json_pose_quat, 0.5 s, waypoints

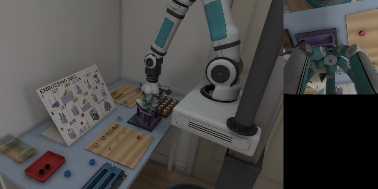R 375 -4 141, -1 0 -100, 84 54 -1, 20, tips 0 -19 146, 17 -6 147, 10 14 146, -11 15 146, -18 -6 146. Base. Camera -65 792 686, 47 -75 -46, -83 -55 5
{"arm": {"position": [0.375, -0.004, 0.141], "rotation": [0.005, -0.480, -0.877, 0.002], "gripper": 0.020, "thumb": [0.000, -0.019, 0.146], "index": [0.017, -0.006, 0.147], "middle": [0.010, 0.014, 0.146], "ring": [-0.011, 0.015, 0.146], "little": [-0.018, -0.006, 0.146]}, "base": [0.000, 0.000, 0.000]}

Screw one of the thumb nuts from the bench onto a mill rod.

{"arm": {"rotation": [0.001, -0.856, -0.517, 0.003], "gripper": 0.005, "thumb": [0.000, -0.010, 0.141], "index": [0.002, 0.000, 0.138], "middle": [0.002, 0.004, 0.138], "ring": [-0.002, 0.003, 0.138], "little": [-0.004, -0.002, 0.138]}}
